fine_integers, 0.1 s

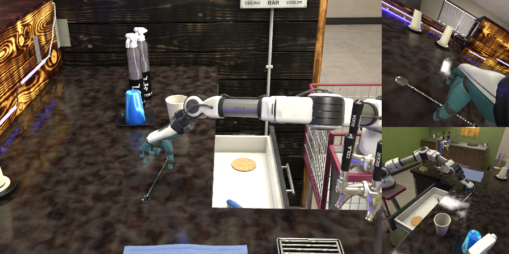R 484 -885 207, 13 -12 -98, -11 -99 10, 50, tips 15 0 125, 15 86 121, 6 44 75, -10 40 66. Camera 1814 -665 1006, -89 -7 -45, -6 100 -3
48440,-88518,20672,30185,-1581,2038,5006,1495,-14,12496,1510,8620,12106,572,4366,7473,-1028,4022,6606

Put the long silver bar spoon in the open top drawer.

48767,-88572,20170,30186,-1643,2085,3660,1495,886,11596,1610,7520,10706,571,4364,7461,-1029,4006,6661
